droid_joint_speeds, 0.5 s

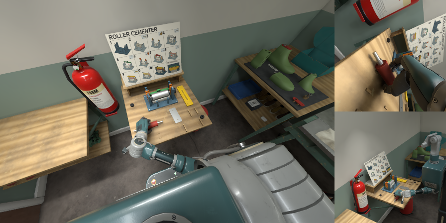R joints 1 6 -52 102 -51 -79 38, 427 2 22, 28 -48 -83, 96 15 23, 48, tips 15 15 124, 24 78 126, 6 78 125, -10 40 66, -21 39 60. Torso joints 804. Base. Head -19 59. Camera 116 -23 689, 48 -16 -86, -32 -95 0

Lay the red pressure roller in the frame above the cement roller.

[0.00, 0.00, 0.00, 0.00, 0.00, 0.00, 0.00, 0.69, 0.000, 0.011, 0.000, 0.000, -0.018, 0.000, 0.000, -0.012, 0.000, 0.000, 0.000, 0.000, 0.000, 0.000, 0.000, 0.000, 0.000, 0.000, 0.000, 0.00, 0.00]
